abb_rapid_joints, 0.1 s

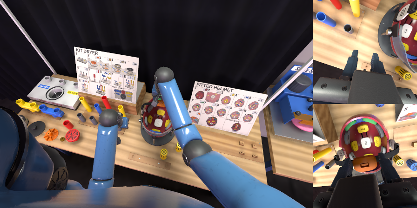R joints -35 35 75 -2 -101 34, 566 109 299, 14 5 -99, 0 -100 -5, 61. L joints 11 -14 125 0 -92 0, 408 282 233, 33 7 -94, 20 -98 0, 32. Torso joints 837. Base. Head 14 56. Camera 99 18 971, 54 14 -83, 25 -97 0
T_ROB_R: MoveAbsJ [-34.6,35.3,74.6,-2.3,-101.5,34.2], vmax, fine, tool0;
T_ROB_R: g_MoveTo 60.8;
T_ROB_L: MoveAbsJ [11.3,-13.7,125.5,0.0,-91.9,0.1], vmax, fine, tool0;
T_ROB_L: g_MoveTo 31.7;
Set_torso [836.6];
Set_base [0.0,0.0,0.0];
Set_head [14.3,55.9];

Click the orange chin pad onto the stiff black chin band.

T_ROB_R: MoveAbsJ [-33.4,34.9,78.6,-1.7,-105.3,32.9], vmax, fine, tool0;
T_ROB_L: MoveAbsJ [11.2,-13.7,125.6,-0.1,-91.9,0.2], vmax, fine, tool0;
Set_base [0.1,0.1,0.0];
